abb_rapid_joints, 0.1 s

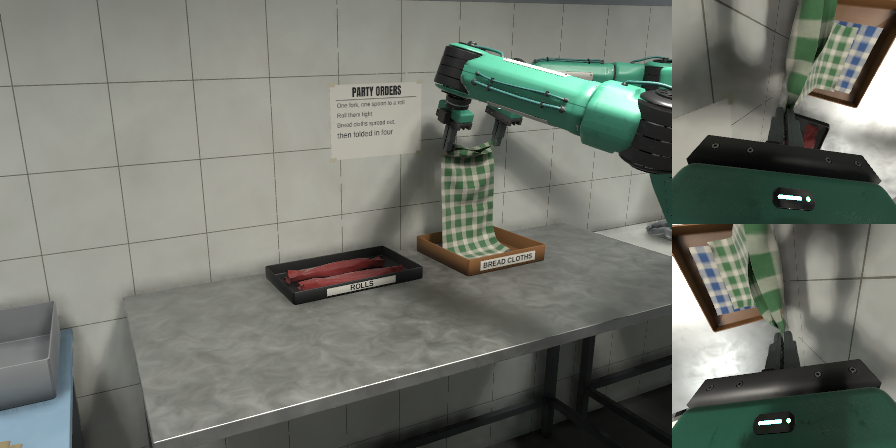R joints 99 16 -92 64 82 -83 -38, 784 -79 335, 32 -2 -95, 95 -5 32, 2. L joints 106 17 -106 64 95 -72 -47, 796 98 335, 33 -2 -94, -94 6 -33, 3. Torso joints 749. Base. Camera -490 1156 567, 85 -45 -27, -48 -88 -3
T_ROB_R: MoveAbsJ [98.5,15.7,-91.9,64.4,82.4,-82.6,-37.7], vmax, fine, tool0;
T_ROB_R: g_MoveTo 2.3;
T_ROB_L: MoveAbsJ [105.7,16.7,-106.3,63.7,95.4,-72.1,-46.8], vmax, fine, tool0;
T_ROB_L: g_MoveTo 3.1;
Set_torso [749.1];
Set_base [0.0,0.0,0.0];

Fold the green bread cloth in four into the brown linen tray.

T_ROB_R: MoveAbsJ [99.9,16.5,-90.6,66.6,85.0,-86.5,-36.8], vmax, fine, tool0;
T_ROB_R: g_MoveTo 4.1;
T_ROB_L: MoveAbsJ [108.0,17.8,-106.3,66.1,98.5,-75.4,-46.4], vmax, fine, tool0;
T_ROB_L: g_MoveTo 4.3;
Set_base [0.0,-0.2,0.0];
